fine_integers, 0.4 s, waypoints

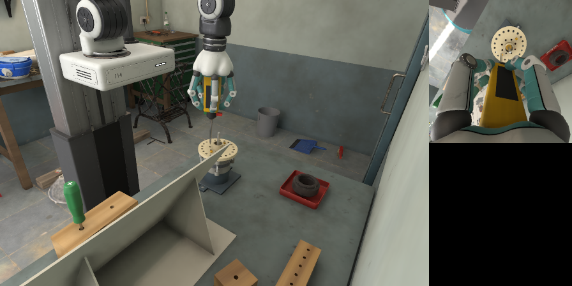R 457 26 1122, -1 0 -100, 97 -25 -1, 40, tips 0 -30 146, 26 -9 144, 16 21 145, -15 22 145, -28 -10 145. Base. Camera 852 -571 1408, -46 73 -50, 83 55 4
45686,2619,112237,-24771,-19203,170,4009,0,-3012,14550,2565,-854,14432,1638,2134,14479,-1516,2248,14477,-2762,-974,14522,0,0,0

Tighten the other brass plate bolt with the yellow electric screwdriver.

46624,1920,111858,-24802,-19227,214,2532,0,-66,12830,-739,252,12040,-470,-863,11977,634,-666,11986,741,513,11923,-1,-23,1
